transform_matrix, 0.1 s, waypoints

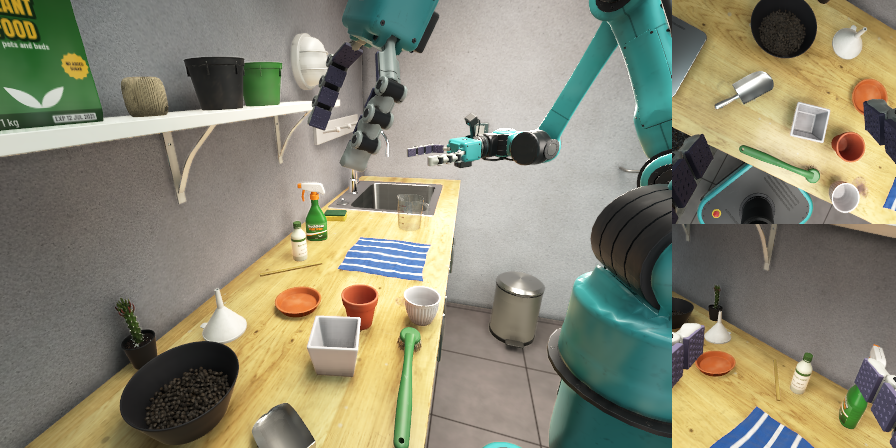R 538 -116 304, 52 85 -7, 85 -52 1, 116. L 317 389 418, 35 26 -90, 88 -42 22, 116. Camera 44 637 470, 69 -63 -37, -69 -73 -5
right matrix: 0.026 0.854 0.520 0.538 0.066 -0.520 0.851 -0.116 0.997 0.012 -0.070 0.304; gripper: 0.116
left matrix: 0.326 0.879 0.349 0.317 0.868 -0.424 0.259 0.389 0.376 0.218 -0.901 0.418; gripper: 0.116

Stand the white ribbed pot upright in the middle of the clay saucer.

right matrix: 0.026 0.854 0.520 0.538 0.066 -0.520 0.851 -0.116 0.997 0.012 -0.070 0.293
left matrix: 0.326 0.879 0.349 0.317 0.868 -0.424 0.259 0.389 0.376 0.218 -0.901 0.407
